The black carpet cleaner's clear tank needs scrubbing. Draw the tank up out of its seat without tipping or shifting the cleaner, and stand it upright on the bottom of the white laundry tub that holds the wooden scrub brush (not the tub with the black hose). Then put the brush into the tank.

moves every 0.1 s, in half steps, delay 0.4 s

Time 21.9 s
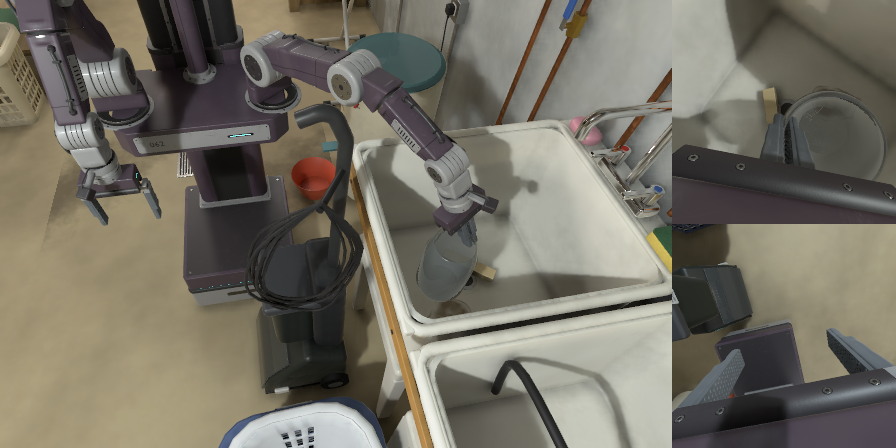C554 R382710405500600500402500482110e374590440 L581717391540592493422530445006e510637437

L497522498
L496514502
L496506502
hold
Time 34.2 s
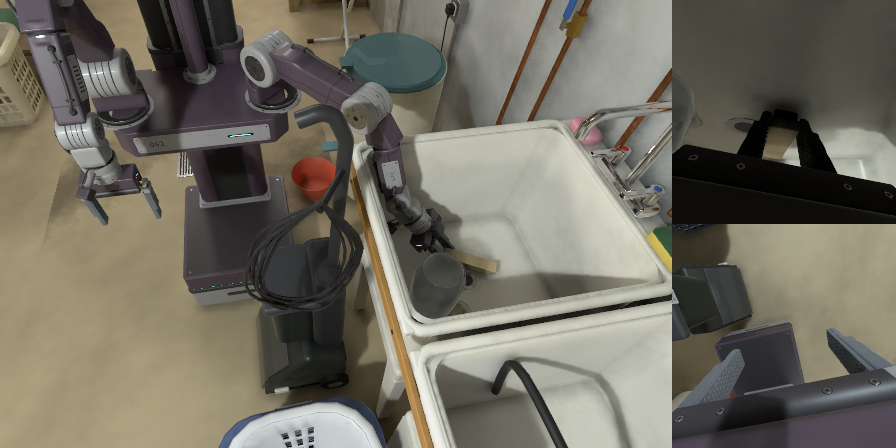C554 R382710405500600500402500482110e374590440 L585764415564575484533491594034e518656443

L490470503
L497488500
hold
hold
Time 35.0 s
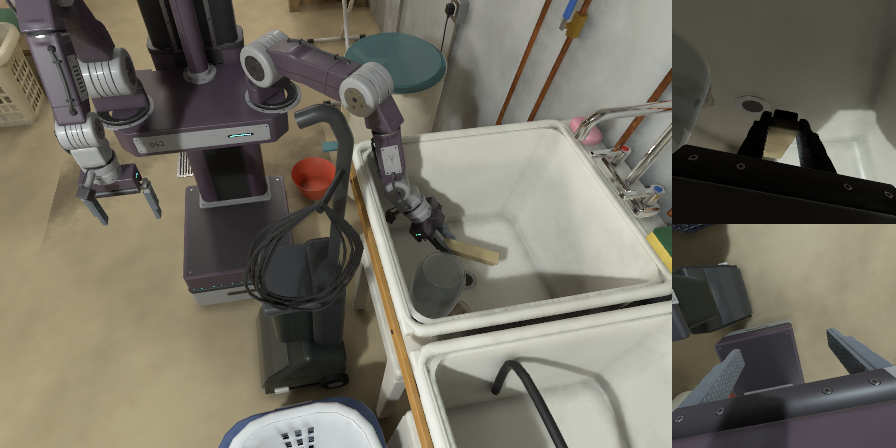C554 R382710405500600500402500482110e374590440 L583754416564575484533491594034e517645443

L505430476467464511500
L501428471464462511500
L498430469463460510500
L498434469464458508500
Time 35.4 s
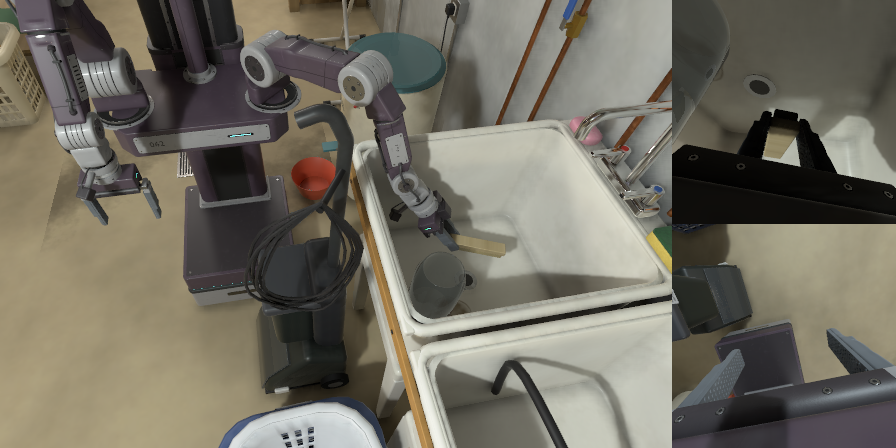C554 R382710405500600500402500482110e374590440 L585744413562577485517506598034e516638444

L496438472464458508500
L494440471464458508500
L490442473466458509500
L487444473464458511500
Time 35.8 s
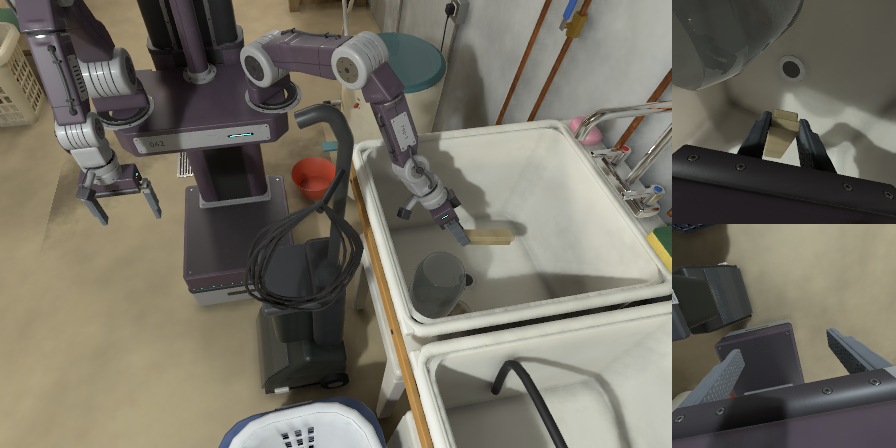C554 R382710405500600500402500482110e374590440 L585728406561578483482535592034e512627445

L487444473464458511500
L487442473464458511500
L485442474465460514500
L483444473464460515500
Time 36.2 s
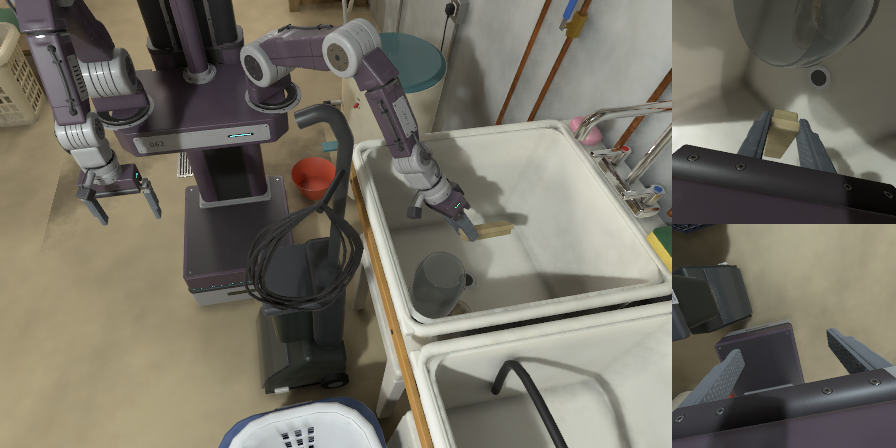C554 R382710405500600500402500482110e374590440 L583716400561577481453554570034e507620444

L481444471464462515500
L480442470461462516500
L480442470460464518500
L483442470461466519500
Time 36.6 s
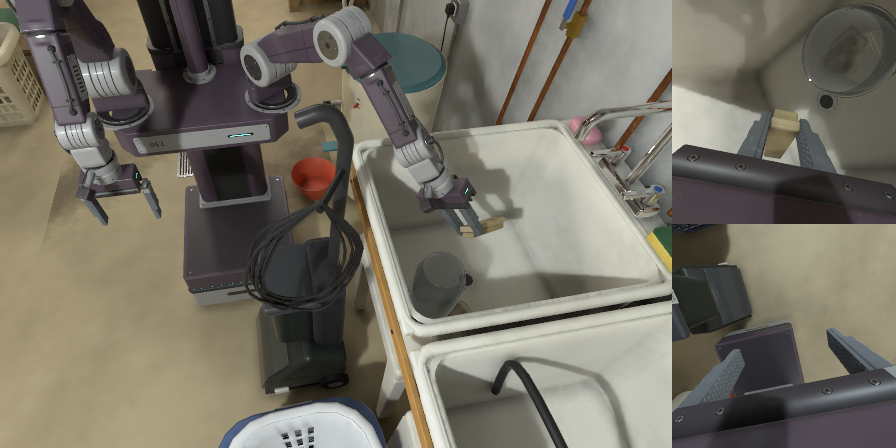C554 R382710405500600500402500482110e374590440 L581706395559578480433562541034e504616445

L484444468461466519500
L484450468460466520500
L484454468461468523500
L484460471462470524500
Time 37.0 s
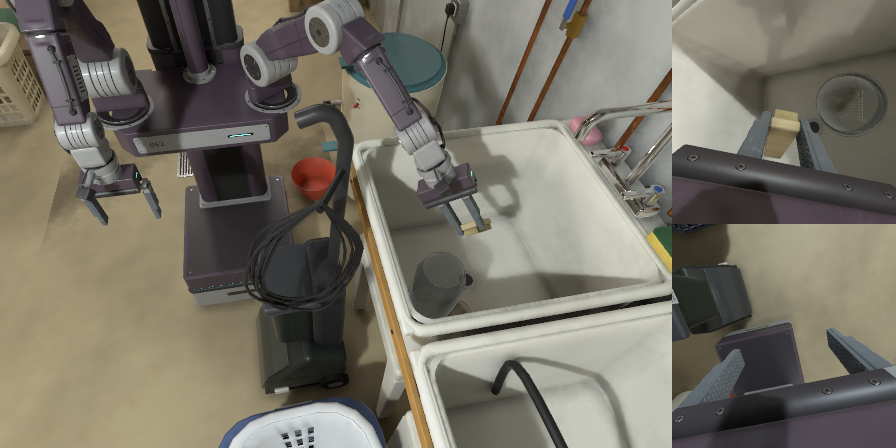C554 R382710405500600500402500482110e374590440 L577694388556579473419558502034e500611446

L486468472464470525500
L486482475465470527500
L487494478471474526500
L489506482478478523500
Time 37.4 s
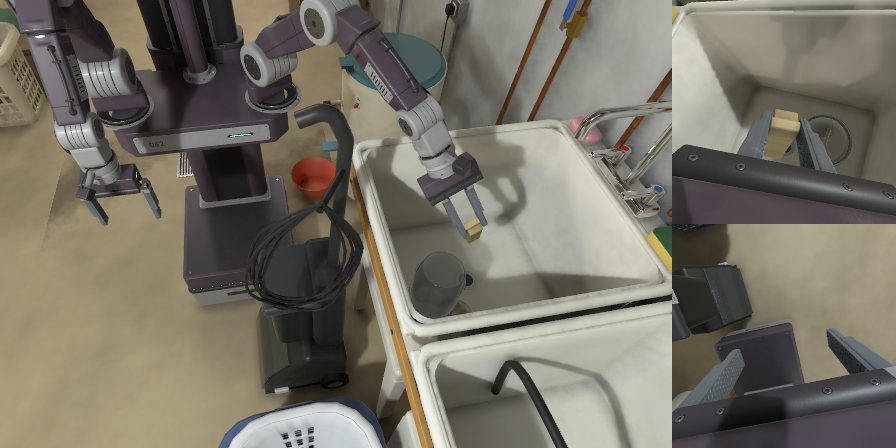C554 R382710405500600500402500482110e374590440 L574684381551578464415540466034e498607448

L490510487483482520500
L490512490488486516500
L494508495493492510500
hold
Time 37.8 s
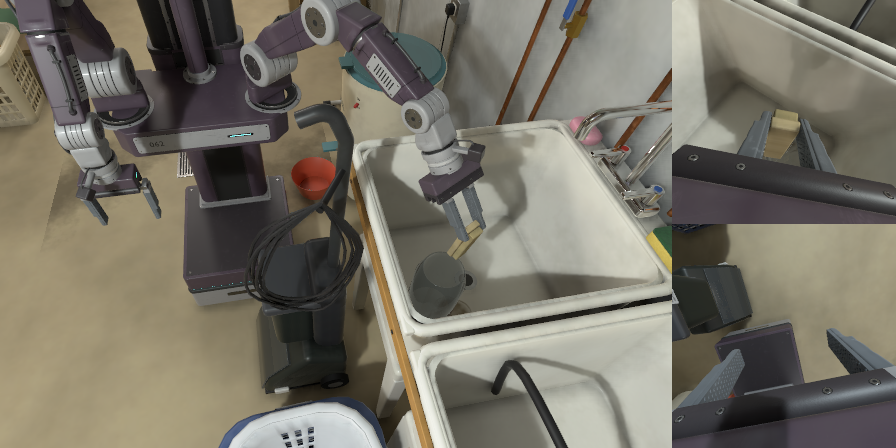C554 R382710405500600500402500482110e374590440 L571682376544578456419513442034e498607449

hold
hold
hold
L496518502503500502500
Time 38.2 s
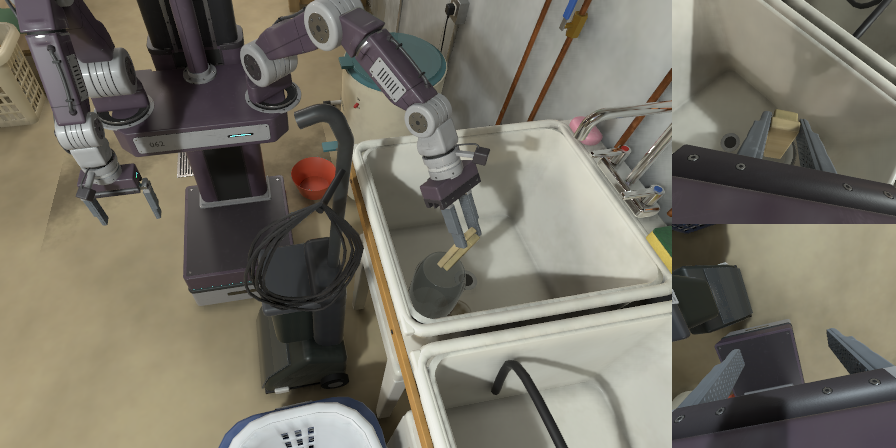C554 R382710405500600500402500482110e374590440 L570684374540579454424500435034e500609448

L496540502506500505500
L498558503508502506500
L498564503507502508500
L498572503508500509500
L498578503511500508500
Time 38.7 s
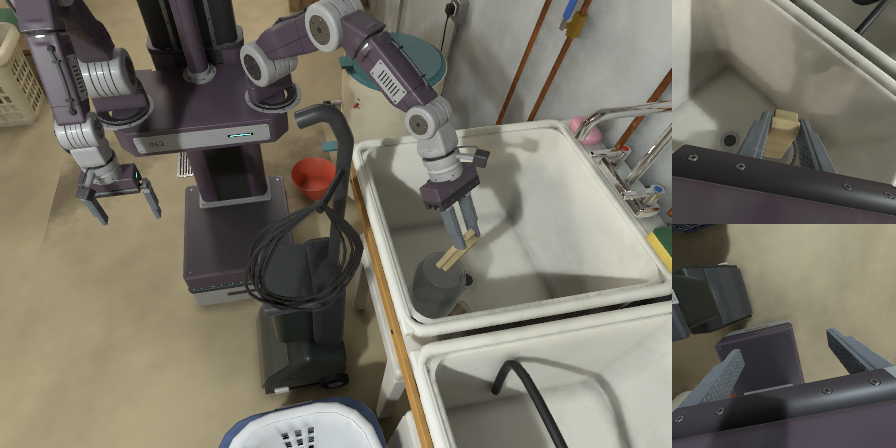C554 R382710405500600500402500482110e374590440 L570689374538581456424500435034e501612446

L496584502511500508500
L496584502510500510500
L496580505507500508500
L498574503505500504500
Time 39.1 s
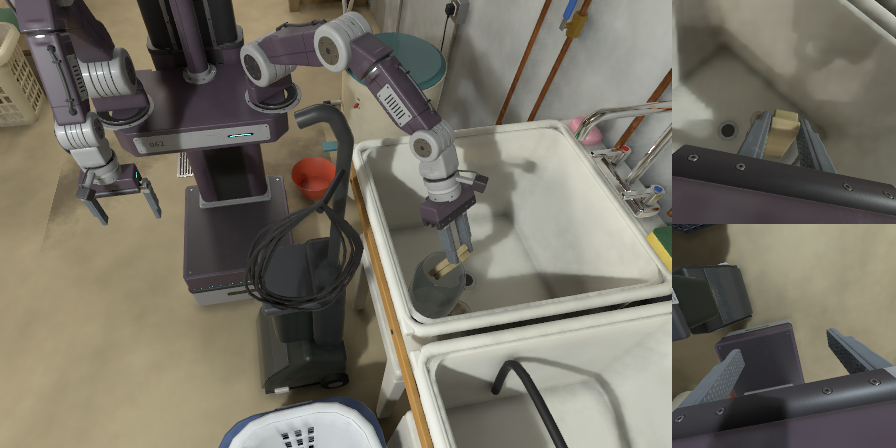C554 R382710405500600500402500482110e374590440 L570702374533586460424500435034e504618443

L499564502503500502500
L497556500
L497548500
L499538502
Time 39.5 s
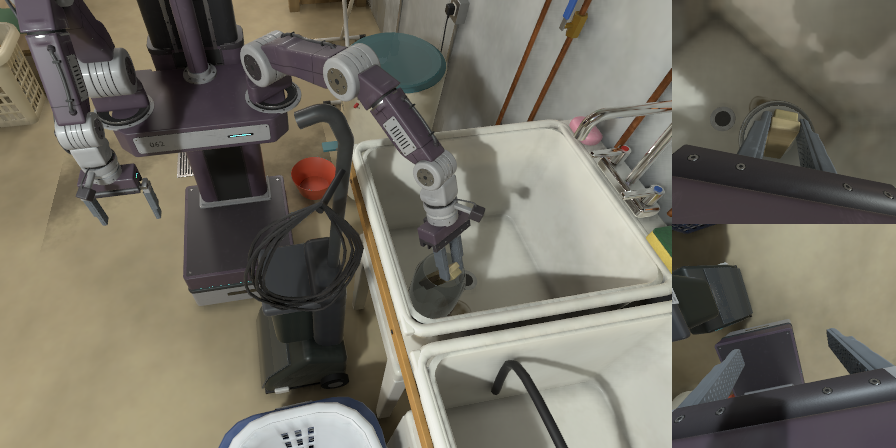C554 R382710405500600500402500482110e374590440 L569721375528590466424500435034e509631439

L499528502
L499520502
L497510500
hold
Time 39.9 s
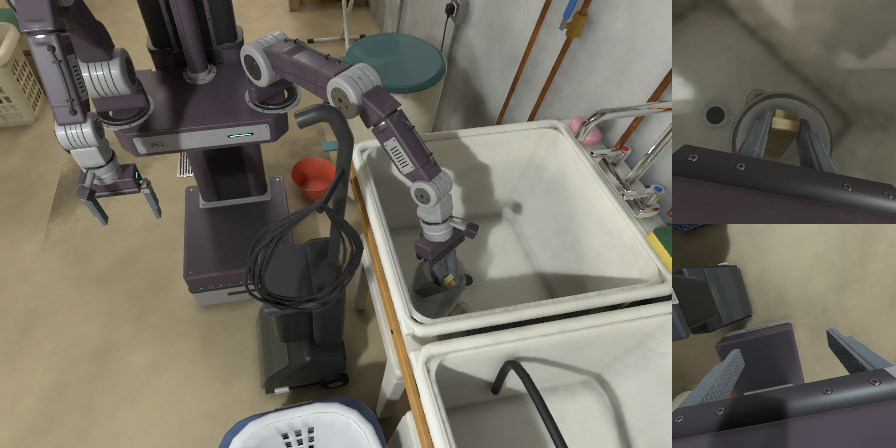C554 R382710405500600500402500482110e374590440 L569733374527591468424500435034e511641437

hold
hold
L499498502500500500510
L499498502500500500509
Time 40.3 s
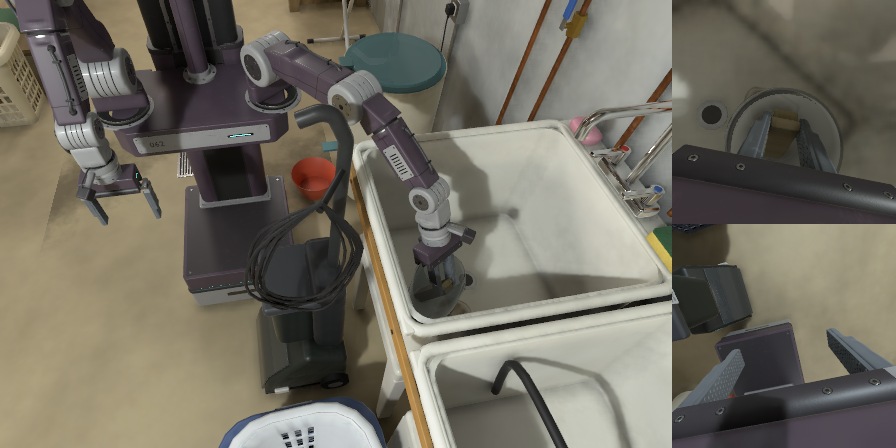C554 R382710405500600500402500482110e374590440 L569737374527591467424500435034e511645436

hold
hold
hold
hold
L499494502
